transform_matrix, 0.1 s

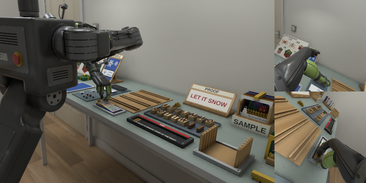R 372 -38 863, 0 0 -100, -20 -98 0, 18, tips 15 30 124, 24 64 126, 6 63 125, -10 41 57, -22 41 52. L 495 153 1175, 51 -70 -51, -86 -43 -26, 96, tips 15 12 123, 21 -106 124, 4 -106 125, -13 -107 122, -28 -104 102. Base. Camera -461 -714 1229, 83 48 -30, 51 -86 4
right matrix: 0.979 -0.202 -0.002 0.372 -0.202 -0.979 -0.001 -0.038 -0.002 0.002 -1.000 0.863; gripper: 0.018; thumb: 0.015 0.030 0.124; index: 0.024 0.064 0.126; middle: 0.006 0.063 0.125; ring: -0.010 0.041 0.057; little: -0.022 0.041 0.052
left matrix: 0.040 -0.862 0.506 0.495 -0.573 -0.434 -0.695 0.153 0.818 -0.262 -0.511 1.175; gripper: 0.096; thumb: 0.015 0.012 0.123; index: 0.021 -0.106 0.124; middle: 0.004 -0.106 0.125; ring: -0.013 -0.107 0.122; little: -0.028 -0.104 0.102
base: 0.000 0.000 0.000

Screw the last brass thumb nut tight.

right matrix: 0.973 0.231 -0.003 0.372 0.231 -0.973 -0.003 -0.039 -0.003 0.002 -1.000 0.863; gripper: 0.019; thumb: 0.015 0.030 0.125; middle: 0.006 0.064 0.125; ring: -0.010 0.040 0.062; little: -0.021 0.039 0.056
left matrix: 0.040 -0.862 0.505 0.495 -0.575 -0.433 -0.694 0.152 0.817 -0.263 -0.513 1.175
